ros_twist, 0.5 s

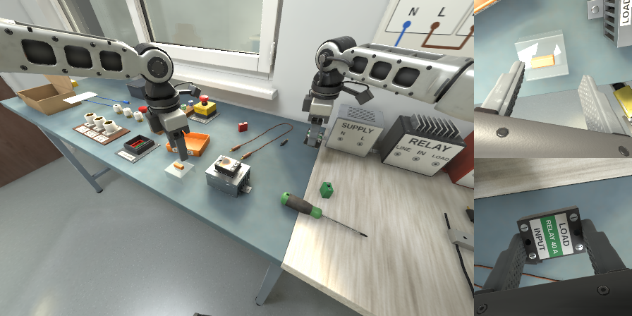R 568 -171 109, 1 -7 -100, -95 32 -3, 57. L 463 206 106, 0 0 -100, -73 -69 0, 58. Base. Head 6 42. Camera 123 9 398, 74 8 -67, 11 -99 0

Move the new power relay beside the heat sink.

right_twist: {linear: {x: -0.111, y: 0.147, z: -0.009}, angular: {x: 0.06, y: 0.18, z: -1.97}}
right_gripper: {position: 0.047}
left_twist: {linear: {x: -0.007, y: -0.037, z: 0.050}, angular: {x: 0.00, y: -0.01, z: 2.01}}
left_gripper: {position: 0.058}
cmd_vel: {linear: {x: 0.000, y: 0.000}, angular: {z: 0.000}}
head: {pan: 0.00, tilt: 0.00}
